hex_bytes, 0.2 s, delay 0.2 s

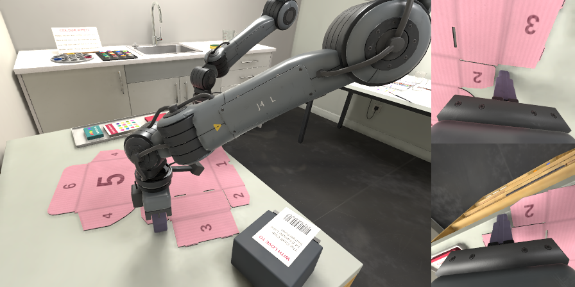R -34 429 801, 0 100 0, 28 0 -96, 0. L -107 429 360, 0 100 0, 28 0 -96, 0. Base. Camera 441, 2 51 86, 100 -4 0

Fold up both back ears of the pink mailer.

7D08307F2800800800FF183D7C97F38008047E4FFF800800800
